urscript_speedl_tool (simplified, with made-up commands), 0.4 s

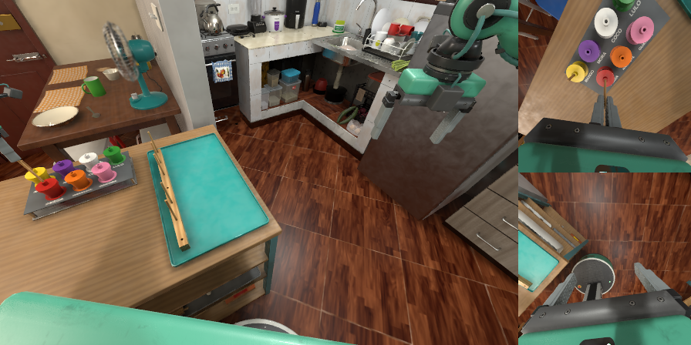R 307 253 351, 0 100 0, 99 0 -13, 110. L -673 373 417, -5 100 -7, 82 -1 -57, 5. Base. Camera 578, 0 72 69, 100 0 0

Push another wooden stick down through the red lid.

right: speedl(in_tool([0.000, 0.000, 0.000, 0.00, 0.00, 0.00]), a=5)
right: rq_move(0)
left: speedl(in_tool([0.013, -0.004, 0.149, 0.00, 0.00, 0.00]), a=5)
left: rq_move(255)
set_base([0.000, 0.000, 0.000])
